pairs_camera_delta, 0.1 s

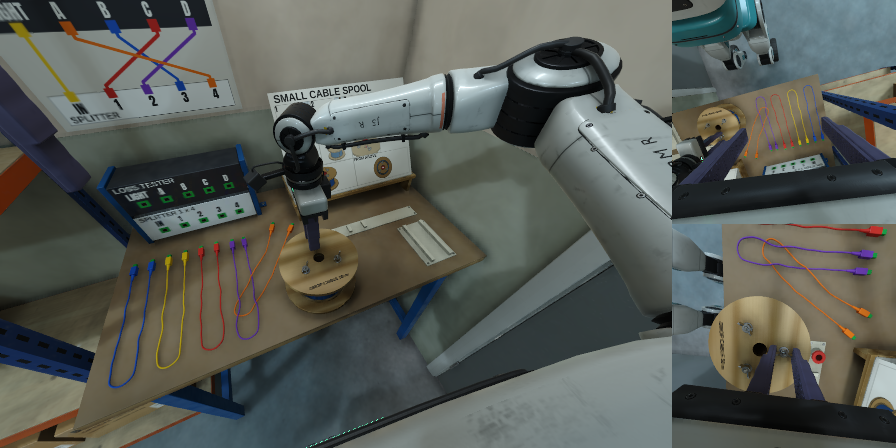R -56 36 526, 1 70 72, -33 -68 66, 27. L -307 -31 189, 0 70 72, -96 20 -19, 128. Base. Camera 518, 0 -70 -72

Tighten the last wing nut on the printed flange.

R: position x=-1 y=+0 z=+1 rotation rx=+0.0 ry=+19.9 rz=+21.0 grip=-11 | L: position x=+0 y=+0 z=+0 | base forward=+0 left=+0 turn_left=+0.0
